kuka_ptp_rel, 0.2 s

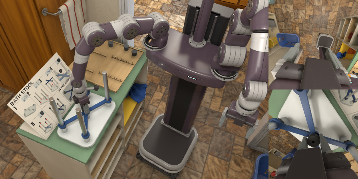R joints 33 76 -2 87 19 20 -26, 443 -405 912, 6 9 -99, -42 -90 -11, 43. L joints 25 -4 30 111 -3 40 -22, 343 326 1222, 4 5 -100, 1 -100 -5, 94. Torso joints 906. Base. Camera 961 235 2051, -54 -33 -78, -53 85 1

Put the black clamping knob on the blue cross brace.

R: PTP_REL {A1 -0.09, A2 -1.55, A3 1.26, A4 2.87, A5 6.51, A6 -5.37, A7 18.69}
R: GRIP(38.1)
L: PTP_REL {A1 0.05, A2 -0.10, A3 0.01, A4 0.09, A5 0.02, A6 -0.02, A7 -0.07}
